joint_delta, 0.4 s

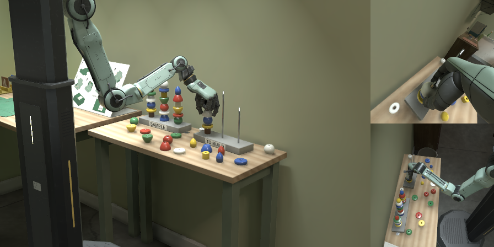R joints 24 12 105 -23 -87 56, 575 -280 139, 21 7 -98, 17 -99 -3, 32, tips 19 20 149, 20 87 150, 8 55 76, -13 51 67. Torso joints 677. Camera -1238 -1545 738, 76 59 -28, 61 -79 0

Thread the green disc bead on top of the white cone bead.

R513456569498478497521t500487500i500517500m500499510r500498510
